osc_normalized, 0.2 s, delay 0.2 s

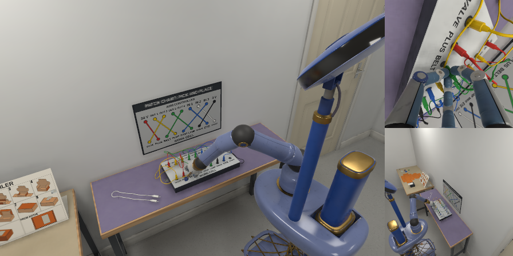R 545 304 80, 62 -10 -78, 77 -12 63, 6, tips 0 -8 144, 12 5 146, -12 4 146. Base. Camera -402 878 1157, 69 -44 -57, -57 -82 -6

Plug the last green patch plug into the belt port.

[0.000, 0.000, 0.000, 0.000, 0.000, 0.000, 1.00, 0.000, 0.000, 0.000, 0.000, 0.000, 0.000, 0.000, 0.000, 0.000, 0.000, 0.000, 0.000]
